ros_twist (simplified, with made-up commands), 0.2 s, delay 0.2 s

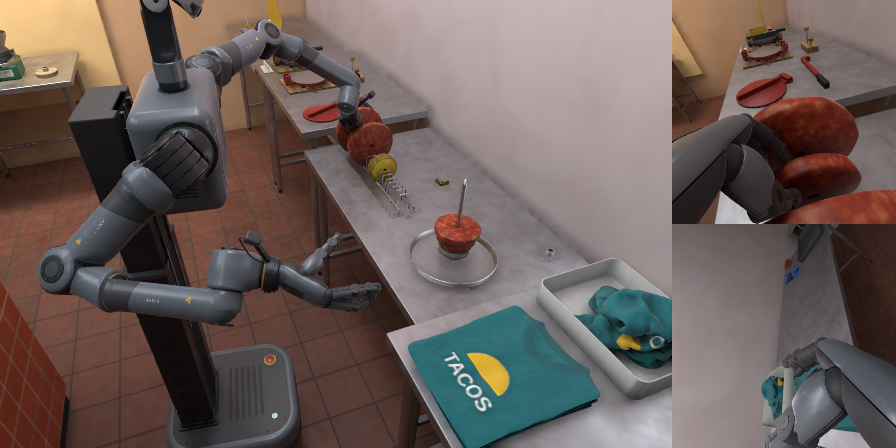R 360 -426 1200, 92 39 8, 38 -82 -42, 96, tips 17 -13 122, 29 106 123, 6 107 125, -18 107 121. L 593 579 957, 41 7 -91, 29 -95 6, 15, tips 16 -24 124, 25 -68 125, 6 -43 75, -13 -40 67. Base. Camera 225 -1040 1775, 13 78 -61, 98 -18 -2

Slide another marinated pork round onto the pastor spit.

right_twist: {linear: {x: 0.000, y: 0.000, z: 0.000}, angular: {x: 0.00, y: 0.00, z: 0.00}}
right_gripper: {position: 0.096}
right_thumb: {thumb_x: 0.000, thumb_y: 0.000, thumb_z: 0.000}
right_index: {index_x: 0.000, index_y: 0.000, index_z: 0.000}
right_middle: {middle_x: 0.000, middle_y: 0.000, middle_z: 0.000}
right_ring: {ring_x: 0.000, ring_y: 0.000, ring_z: 0.000}
left_twist: {linear: {x: 0.004, y: -0.002, z: -0.006}, angular: {x: 0.01, y: 0.00, z: 0.00}}
left_gripper: {position: 0.015}
left_thumb: {thumb_x: 0.000, thumb_y: 0.000, thumb_z: 0.000}
left_index: {index_x: 0.000, index_y: 0.000, index_z: 0.000}
left_middle: {middle_x: 0.000, middle_y: 0.000, middle_z: 0.000}
left_ring: {ring_x: 0.000, ring_y: 0.000, ring_z: 0.000}
cmd_vel: {linear: {x: 0.000, y: 0.000}, angular: {z: 0.00}}
